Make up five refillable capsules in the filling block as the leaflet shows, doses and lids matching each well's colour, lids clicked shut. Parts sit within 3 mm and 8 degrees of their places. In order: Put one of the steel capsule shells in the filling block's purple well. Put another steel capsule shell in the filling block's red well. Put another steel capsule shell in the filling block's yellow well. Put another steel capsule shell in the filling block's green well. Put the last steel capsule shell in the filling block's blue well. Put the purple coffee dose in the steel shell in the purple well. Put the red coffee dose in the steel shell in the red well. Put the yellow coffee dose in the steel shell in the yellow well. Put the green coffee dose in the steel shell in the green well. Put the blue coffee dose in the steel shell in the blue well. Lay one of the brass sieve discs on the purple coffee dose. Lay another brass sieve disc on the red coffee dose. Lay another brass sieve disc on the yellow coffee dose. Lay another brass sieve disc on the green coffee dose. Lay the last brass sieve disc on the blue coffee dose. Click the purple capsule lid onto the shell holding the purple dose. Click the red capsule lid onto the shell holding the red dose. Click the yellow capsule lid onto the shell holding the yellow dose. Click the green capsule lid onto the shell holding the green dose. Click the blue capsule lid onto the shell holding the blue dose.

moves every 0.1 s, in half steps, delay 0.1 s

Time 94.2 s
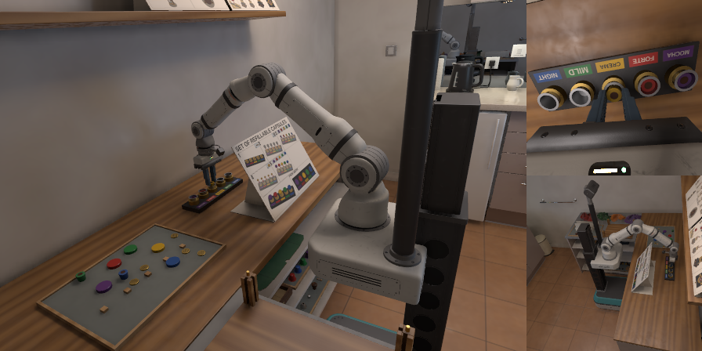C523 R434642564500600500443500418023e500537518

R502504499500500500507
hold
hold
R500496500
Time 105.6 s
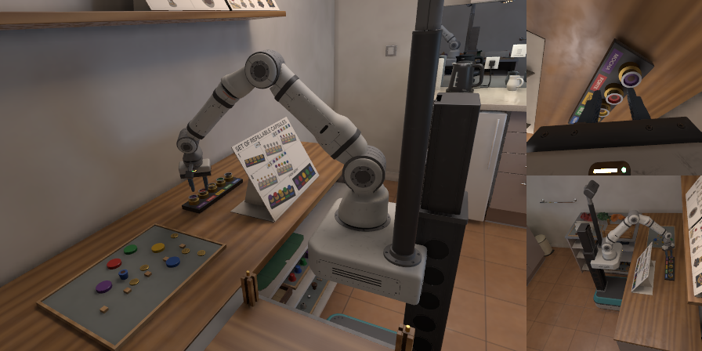C523 R426637538496595532400499490040e500526496

R459500391490498498500
R460500390488498499500
R460500390488498499500
R460500390490498498500
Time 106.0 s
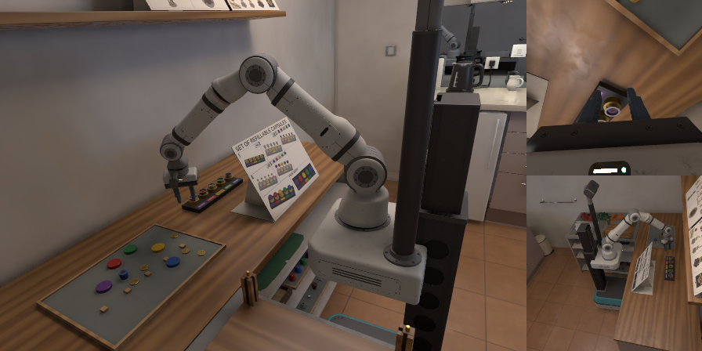C523 R418637516497597525401500489040e495528487

R459502391491498500500
R459500391491498500500
R460500390488498499500
R460500390488498499500
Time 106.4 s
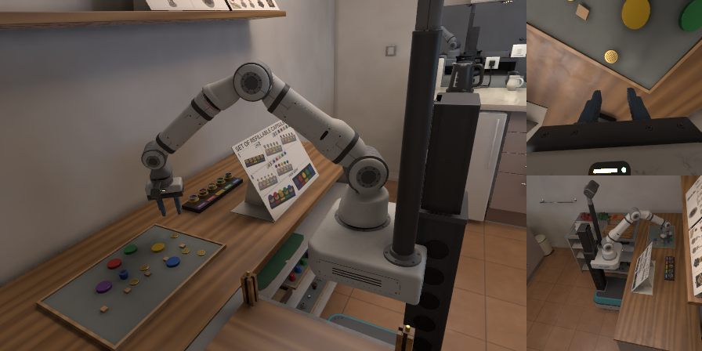C523 R410637494497598519401500488040e491531479

R459500391488498499500
R459500391490498498500
R459500391490496498500
R460500390491496500500
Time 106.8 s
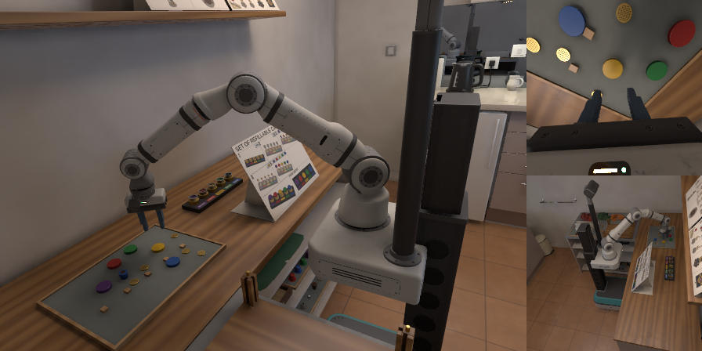C523 R402637472499599512401500486040e486536470

R461502392489498501500
R461502392488498499500
R462508398490498498500
R465514408490498498500
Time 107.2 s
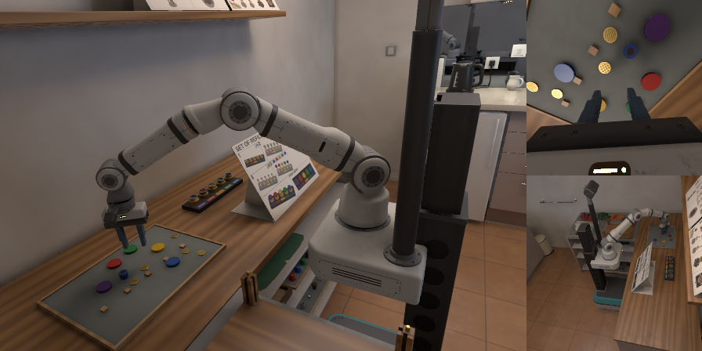C523 R394637450499600505401500484040e481545461

R475522432491498500500
R483524457
R493516481496500500500
R498506492
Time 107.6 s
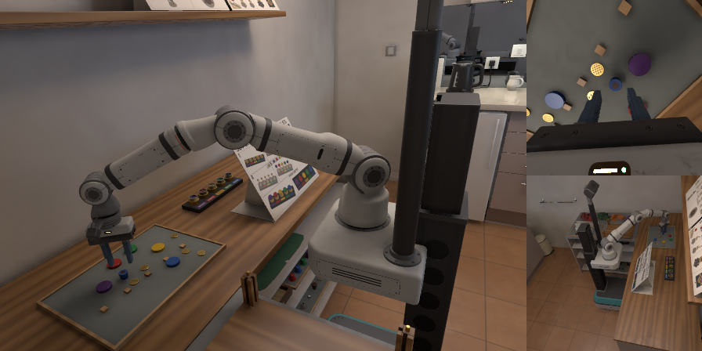C523 R389642438500600501401500483040e477555455

hold
hold
hold
R498514501
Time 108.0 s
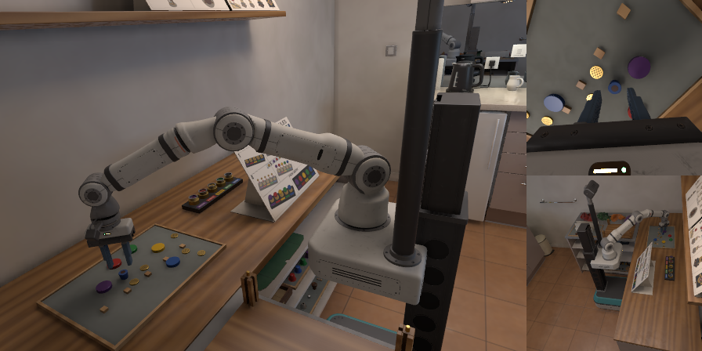C523 R389642437500600499401500484040e476556455

R498528501
R498534501
R500528500
R500518500
